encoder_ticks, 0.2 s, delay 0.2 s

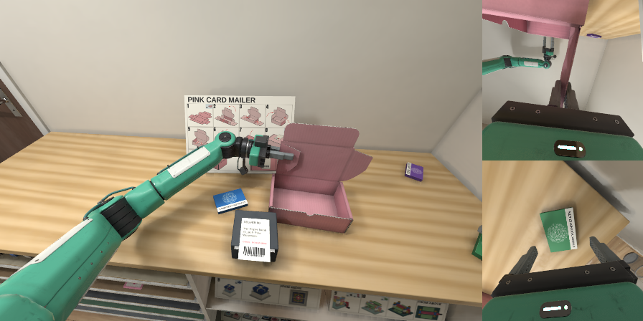R joints 103 94 -107 93 -91 86 -133, 432 -677 67, -1 1 -100, -74 -67 0, 108. L joints 58 16 -58 76 133 -53 103, 639 -117 168, -14 -99 -3, 99 -14 4, 8. Torso joints 615. Base. Camera 138 3 556, 77 5 -64, 7 -100 0
3218,3117,825,3104,1016,3025,531,108,2705,2233,1394,2909,3563,1448,3220,8,615,0,0,2048

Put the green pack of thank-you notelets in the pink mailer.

3226,3117,817,3100,1014,3024,532,108,2710,2236,1385,2909,3555,1448,3227,0,614,0,0,2048
